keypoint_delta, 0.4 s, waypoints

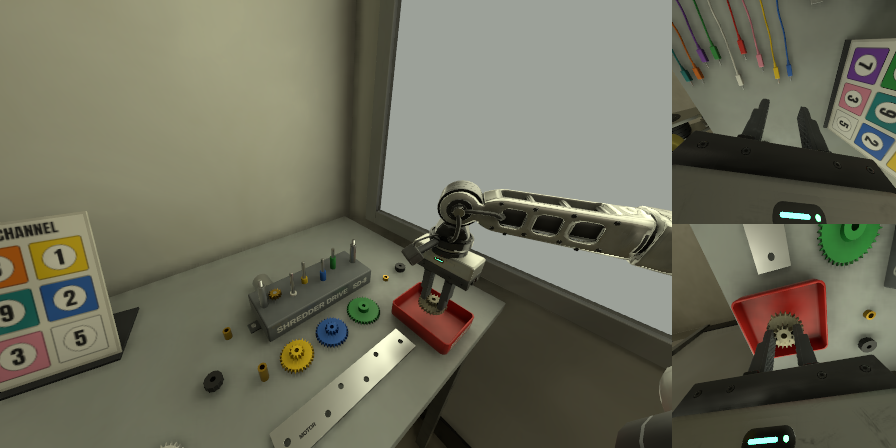R 201 347 334, 0 100 0, -61 0 79, 26. L -479 231 56, -1 100 -1, -24 0 97, 40. Base. Camera 414, 0 47 88, 100 0 0

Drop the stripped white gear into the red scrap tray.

R500531500485500520516500479 L500500500 B500500500
